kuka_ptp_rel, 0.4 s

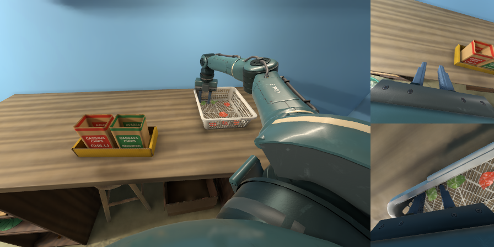R joints 95 55 -111 40 105 -82 35, 523 -577 15, 0 0 -100, -79 -61 0, 37. L joints 112 57 -106 98 -78 44 0, 582 208 177, 56 -46 -69, -63 -77 0, 30. Torso joints 313. Base. Head -41 40. Camera 93 -56 410, 57 -51 -64, -66 -75 0

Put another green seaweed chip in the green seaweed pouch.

R: PTP_REL {A1 -0.12, A2 -0.12, A3 0.06, A4 -0.17, A5 0.02, A6 0.04, A7 -0.03}
R: GRIP(33.8)
